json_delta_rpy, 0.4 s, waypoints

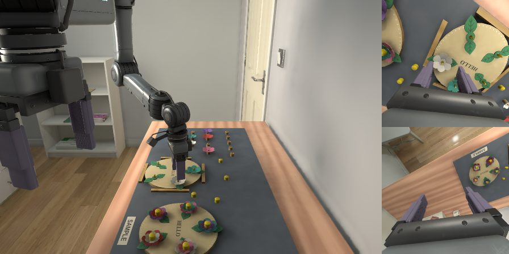R 326 -430 374, 0 0 -100, 0 100 0, 94. L 306 58 62, 0 0 -100, -55 84 0, 58. Base. Camera 580 -662 530, -28 89 -37, 96 29 -1

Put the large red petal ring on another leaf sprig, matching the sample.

{"right": {"position": {"x": -0.1, "y": 0.4, "z": -0.1}}, "left": {"position": {"x": 4.7, "y": 151.1, "z": 6.2}, "rotation": {"roll": -0.2, "pitch": 0.0, "yaw": 1.3}}, "base": {"forward": -0.1, "left": 0.1, "turn_left": 0.0}}
